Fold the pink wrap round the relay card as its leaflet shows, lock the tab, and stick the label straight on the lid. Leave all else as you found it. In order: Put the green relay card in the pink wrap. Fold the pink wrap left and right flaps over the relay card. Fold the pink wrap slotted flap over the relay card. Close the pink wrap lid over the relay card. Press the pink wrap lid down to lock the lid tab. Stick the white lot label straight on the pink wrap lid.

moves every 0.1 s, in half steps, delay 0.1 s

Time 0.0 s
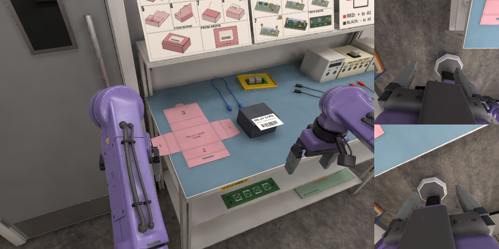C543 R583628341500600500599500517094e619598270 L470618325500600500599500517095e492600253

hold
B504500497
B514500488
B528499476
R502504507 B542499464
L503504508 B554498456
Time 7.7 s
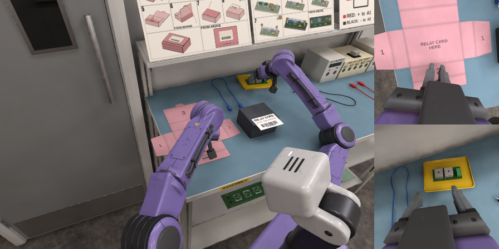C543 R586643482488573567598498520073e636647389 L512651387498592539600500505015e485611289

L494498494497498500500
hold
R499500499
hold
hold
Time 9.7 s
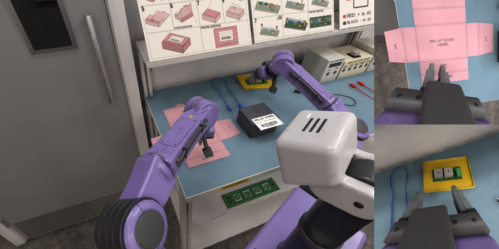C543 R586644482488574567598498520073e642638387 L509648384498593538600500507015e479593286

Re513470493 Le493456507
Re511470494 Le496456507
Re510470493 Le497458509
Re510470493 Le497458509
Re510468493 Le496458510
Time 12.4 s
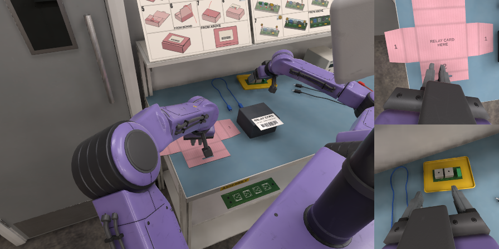C543 R586644482488574566598498520073e648610383 L509648384498593538600499507015e478561295

R471498519 L478498515 B488500489
R462498525500496500500 L472500518500496500500 B486500488
R454500528500496500500 L464500518 B485500487
R446498528 L459498517500496500500 B484500486
R441498530503494500500 L455500518500496500500 B484500485
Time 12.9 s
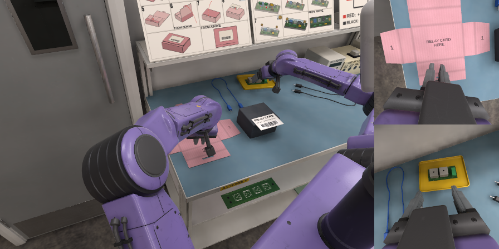C543 R590644482489574567598498518073e650603381 L512648385499593538600499505015e481563295

R439498530501494501500 L457500517500494500500 B484500486
R440498529500494500500 L458498515501494501500 B485500487
R440498529500494500500 L461500512500494500500 B486500489
R444498521 L461500510500494500500 B489500490
R450498518500494500500 L465500505500494500500 B492500492
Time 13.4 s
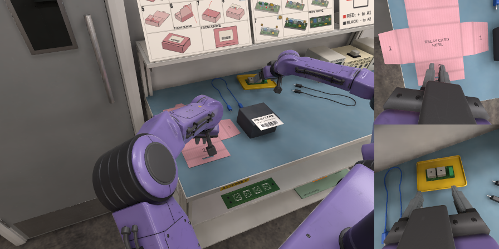C543 R592644482490574567598498517073e648594378 L513648386499593538600500504015e484565293

R458500512500496500500 L472500504e484502496 B494500495
R466500509500496500500e478500512 L479498499500496500500e486500495
R475498504 L486498495
R480500501500496500500 L490500493500498500500
R486500500 L493500496
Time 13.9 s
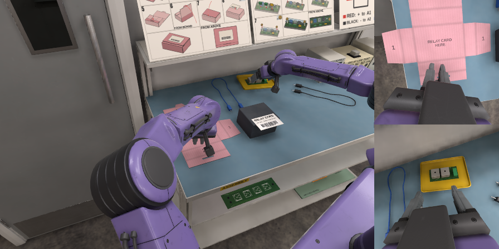C543 R588644482489574567598498519073e644593379 L511648385498593538600499506015e483566292

R492500500 L494500497500498500500
R497498500
hold
hold
R509512531506504503500 L513516512503504500500
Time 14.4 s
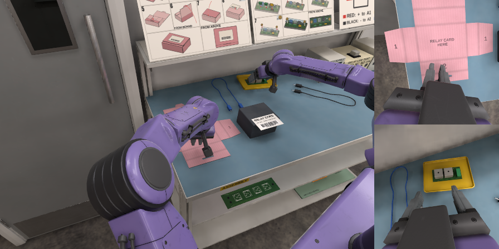C543 R586644482488574567598498520073e643592379 L509648384498593538600499507015e482566291

R516526562510506504500 L526534525506508500500
R522538587514508505500 L538550536507510501500
R522542590514508505500 L536552537509510503500
R515540577 L525546526
R505536562 L512538511504504501500
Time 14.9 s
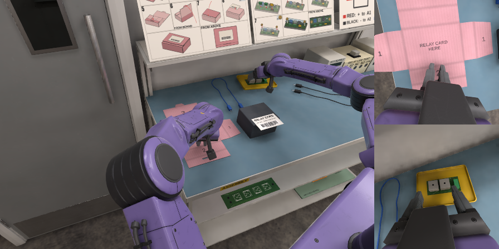C543 R589650497489568572599499515073e635595383 L515656390499591541600500502015e486570296

R497530544 L503524500
R494526533 L503512489
R496522521 L517504456e498474482
R498518514 L533504416
L546504384
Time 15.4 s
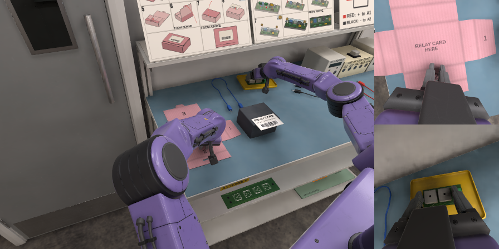C543 R589657505489567573599500515073e622603386 L517660388499590543600500501014e488571298

L549504376
R500498500 L549504376e544426448
L544506384
L530506419
hold
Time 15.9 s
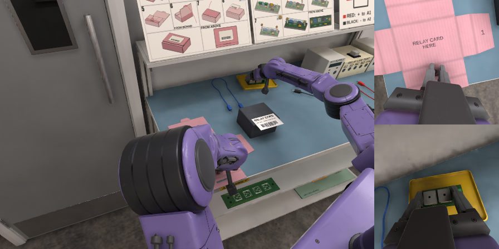C543 R589657506489567573599500515073e620605387 L528660362499590543600501501015e496554286

L505506486
hold
hold
R500500500501500501483 L503506491
R500496497 L505506483
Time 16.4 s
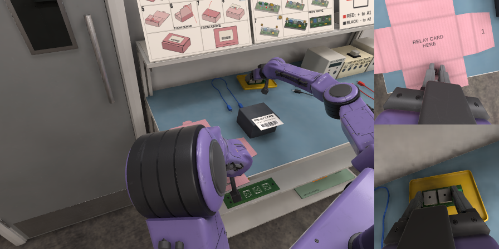C543 R589657506489567573599500515071e620605387 L529660359499590543600501501014e498551284

R501484493 L508506477
R502466483 L508504477
R493444455500498500500e567450484 L505494483
R478432424 L497482489496500499500
R462428401500496500500 L463468495487492496500
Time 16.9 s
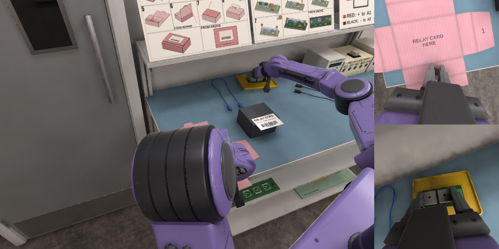C543 R589652501489567574599500515066e626600386 L530659355499590543600501501015e500549282

R452430394499494499500 L426462496477484492500
R443440394497494500500 L392472494469478490500
R436448396497494500500e549482475 L381486492466478490500e392546483
R433454396500494500500 L377498491464478491500e412548488
R433458396500494500500 L378506492464478491500e431548495
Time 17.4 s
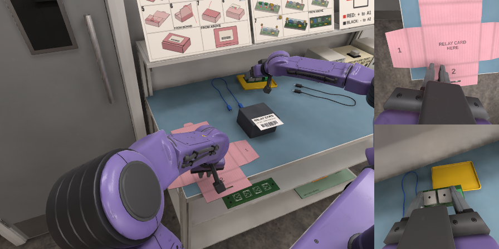C543 R578638478486567573598500519066e642590379 L512653354501597525599496513015e481555277

R429464394500494500500 L381516492464476491500e448548506
R426470394499494499500 L391526493466478492500e462548514
R422476393499494499500 L425522495476484494500
R422480393499494499500 L462514497
R422484393500494500500
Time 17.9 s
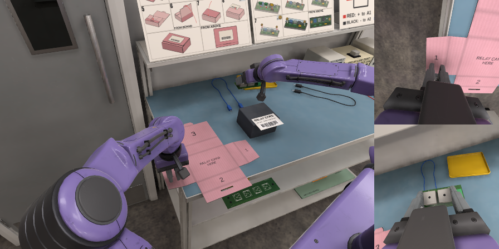C543 R562631455483567572597500523066e646587376 L490657353506600502595494529015e469565278

R423488392500494500500
R421494392500494500500
R419502393499494499500e453464506
R422506393499494499500e446466507
R425510393499494499500
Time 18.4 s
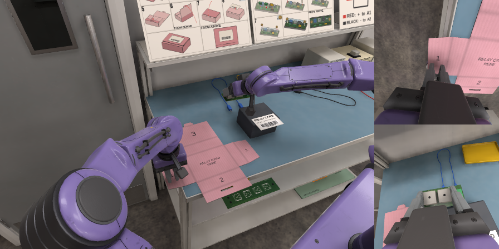C543 R545629432480567572596500527066e639579376 L489657352505600502595494530015e469565278

R426516392499494501500
R428522390500494500500
R431530390500492500500e422468498
R436536390e418474497
R443542391499494501500
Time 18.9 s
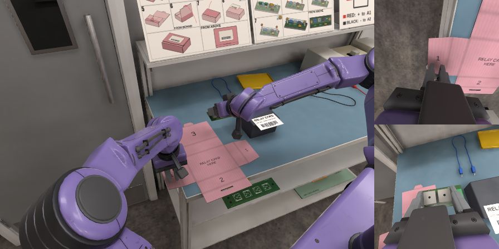C543 R529634408477567571595500532066e623571376 L489657352505600502595494530015e469565278

R449548391499494501500
R457560394500492500500
R466568393500492500500e408498487
R480578399e411508490
R492580407497494500500e419514489
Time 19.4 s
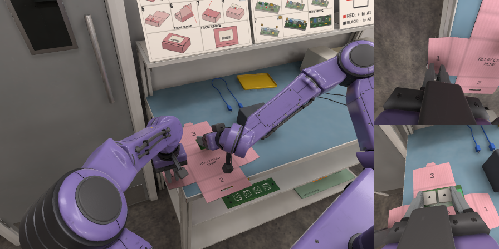C543 R519646384473566570593500536066e603567374 L489657352505600502595494530015e469565278

R501566438e440514493
R502542469e466514498
R501520493
hold
hold
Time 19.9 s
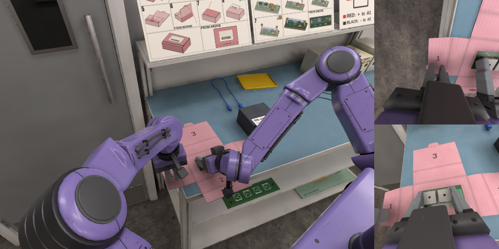C543 R519657374472567568592500538066e591570373 L489657352505600502595494530015e469565278

hold
hold
R500500500500500500510 L500500500500500500540
R500496500500500500507 L500500500500500500540
R500470500 L500500500499500501540
R506444500499500499500 L500500500500500500521
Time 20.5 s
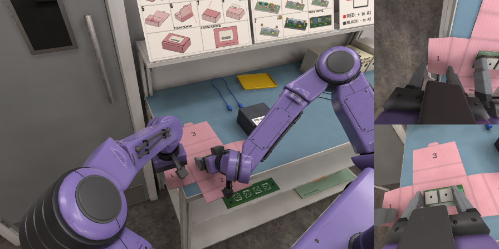C543 R519657374472567568592500538073e591570373 L489657352505600502595494530055e469565278

R528448505487498493500e572482508
R555470511473496488500e607504524
R574494518461496485500e628526533
R580502518457496484500e631534528
R581504516457496484500
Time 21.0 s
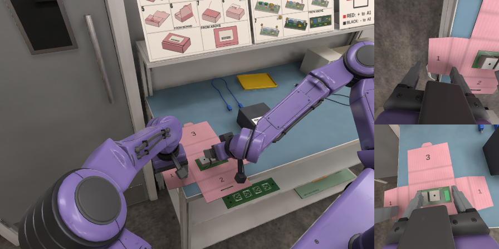C543 R528649376475579556592500540073e608568375 L489657352505600502595494530074e469565278

R580504515457494484500
R581506513456494483500
R581508513456494483500
R582512515457496481500e582550495
R580520515457496481500
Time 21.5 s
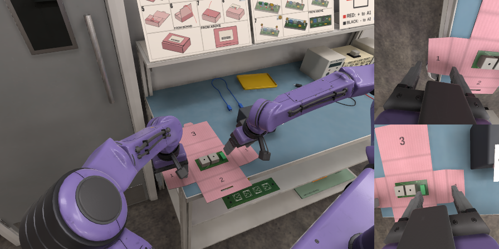C543 R546650379484595526590503544073e634578377 L489657352505600502595494530074e469565278

R571534512457496481500
R558544508459494483500
R537536505471496487500
R518520501
hold
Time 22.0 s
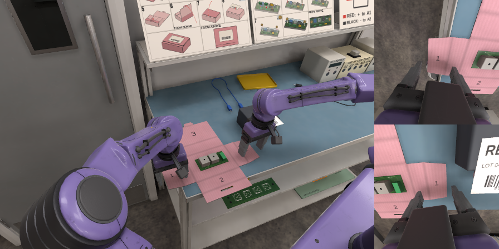C543 R559657381495600498589506546073e644587377 L489657353505600502595494530074e469565278

hold
hold
R496518499 L507516504501500496500
R490532496 L512530508501502493500
R483532492 L519532509501502493500
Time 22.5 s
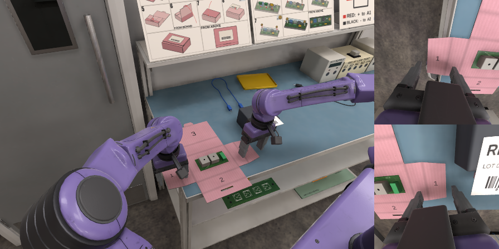C543 R559659381495600498589505546073e644587377 L490659353507600502595493530074e468566278

R480516492 L520518511501500496500
R484504493 L517504508
hold
hold
hold
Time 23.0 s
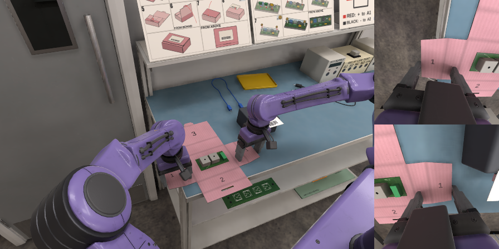C543 R557662380497600498589503545075e639586379 L493662354509600503595491530075e469568281

R493496496504500507500 L504494501506502500500
R491490497510500510500 L506488503514502502500
R491486497519498515500 L506486503524500506500
R493486496527498518500e531512491 L510486501533500509500e500468465
R493486496533500520500e532516489 L511486503537500510500e507464463
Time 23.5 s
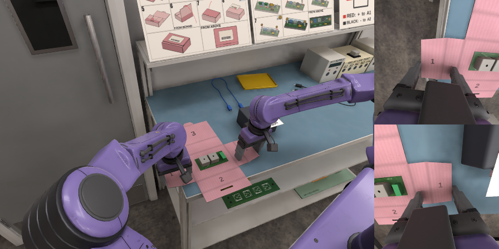C543 R556660380493600506589504546075e641586378 L492661354505599511595492529076e469565279

R490488496535504522500 L513486504538498509500e517458467
R487488496533506520500 L513488507538496509500e536452476
R486488498530508518500 L514490508534494508500e551450487
R483488495520508514500 L519490509524492504500
R480488495509508508500 L520492508511492500500
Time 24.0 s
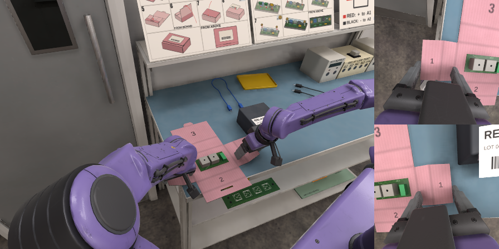C543 R555658380482593532591503542076e646587376 L493658355494593537595493531077e475555272

R481486493497506503507 L519496507504494496507
R483482495487502499500
R489482495484500493500
R494486494486502489500
hold
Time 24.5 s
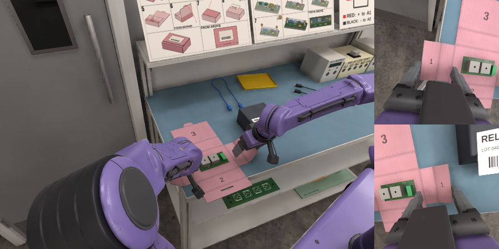C543 R553654379486594530592502538075e642583377 L494656356492591540593492535076e481552273

R499498499496502496500 L506502503
hold
hold
hold
R497502500499500501490 L501500501
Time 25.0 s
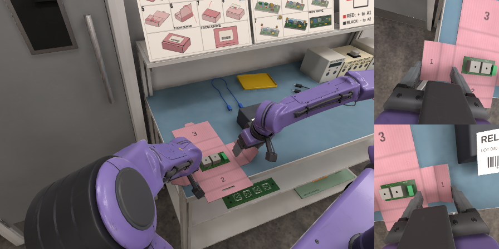C543 R553653379489596527593500537074e639581377 L495657356494592540593491535075e480552273

L501498501499502499500
R499502499499500501460 L506492503494502497500
R499500499499500501460 L511486505489500497500
R499502499500500500465 L511484503482496502500
L506486500478494509500
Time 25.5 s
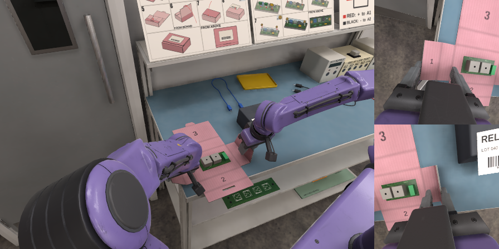C543 R553653379489596527593500537011e639581377 L495655356494593536593492535075e478553273

R497500500 L504492498483496509500
hold
R497500500500500503500
L501500499500500500500
hold
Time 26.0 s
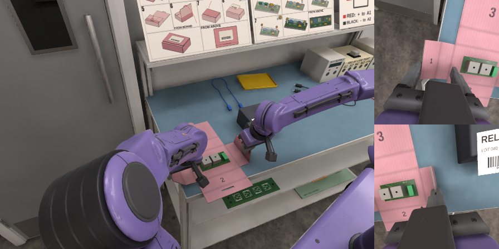C543 R553654379490596527593499538002e639580377 L496654356489596527593500538075e481553275

hold
L503500500500500500490
hold
L503502500500500497460
L503502500500500497460
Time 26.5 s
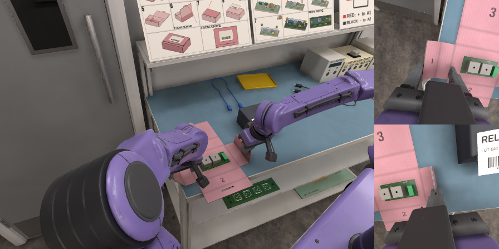C543 R553654379490596527593499538002e639581377 L495653356488595527593501538052e481553275

L501504501500500497465
L501502501500500500500
hold
hold
R499496499 L503496503
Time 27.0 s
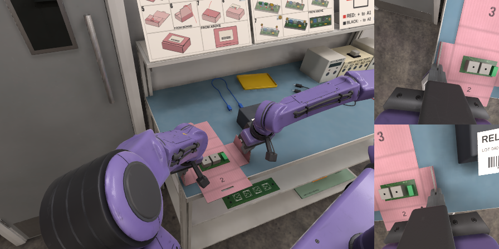C543 R553654379489596527593500538002e639581377 L496654356489596527593500538003e481553276

R498472496500504500500 L524472512500504500500
R497448492500506500500 L544448523500506500500
R495450490 L546450521
L534472513
hold
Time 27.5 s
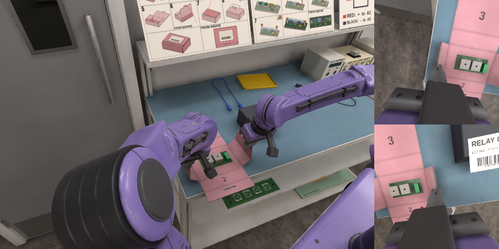C543 R553647378491596528594498535002e639577375 L501647359488596527594502535003e484551276

R496500502
hold
hold
hold
R503512503e510518504 L517504508507506481540e463518493
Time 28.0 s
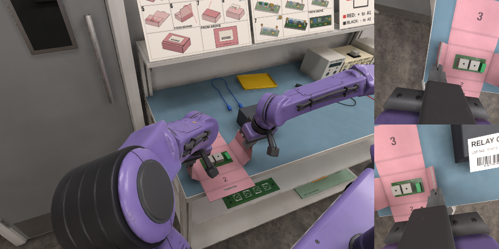C543 R553646378491596528594499535002e639577375 L502646359488596527594502535003e484551276

R511524505 L534506513512510467500e437532488
R517532508 L547500517516514457500e422544484
R517530508 L554490518517514456500e427546486
R513520504 L557490518517514456500e430552489
L557494518517514456500e432562493
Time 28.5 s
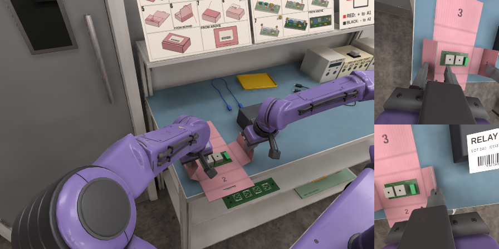C543 R555651379490596527594500535002e642581376 L510646362514592535593476526043e473557274

L550504517516514457500
L544510514516514454500
L529518508516514454500
L514522502516514457500
L503518500511510471500
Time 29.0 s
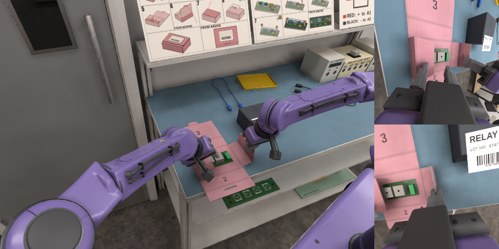C543 R556652379490596527594500535002e643582376 L520647365547577543582444512042e459573272

L499512499
hold
hold
hold
hold
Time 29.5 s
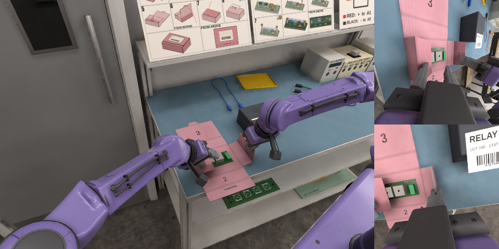C543 R556652379490596527594500535002e643582376 L520647365555571544577436507041e452583270

R499502501500500500540 L497512500
R496502502500500500540 L496512499
R478498512491500497540 L493512499
R454494522486500495540 L491512497
R437490531480500492531
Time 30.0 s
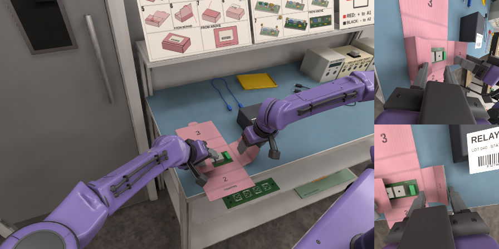C543 R554651380490596525594500535073e642582376 L520647365555571544576436507041e452583270

R431490529477500492500
R438488516470500488500
R442486500464500488500e424492513
R439484486470500494500e432496510
R434486479482500502500e444498507
